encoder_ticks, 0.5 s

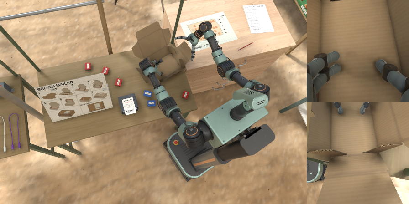R joints 52 7 59 43 -107 10, 651 -162 105, 4 59 -81, 100 -3 2, 126, tips 0 -102 126, 12 101 130, -12 103 129. L joints 48 -7 51 29 -95 1, 643 46 22, 1 -55 -84, -99 11 -8, 59, tips 0 39 145, 12 -38 146, -12 -36 146. Torso joints 695. Base. Camera 40 595 1601, 24 -22 -95, -54 -84 6
2636,2128,2715,2535,835,2162,126,0,-102,126,12,101,130,-12,103,129,2595,1972,2633,2376,964,2060,59,0,39,145,12,-38,146,-12,-36,146,695,0,0,2048

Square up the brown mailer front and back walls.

2605,2086,2627,2490,941,2105,126,0,-103,125,12,102,128,-12,102,128,2587,1972,2617,2370,992,2045,56,0,34,146,12,-38,147,-12,-41,147,694,0,0,2048
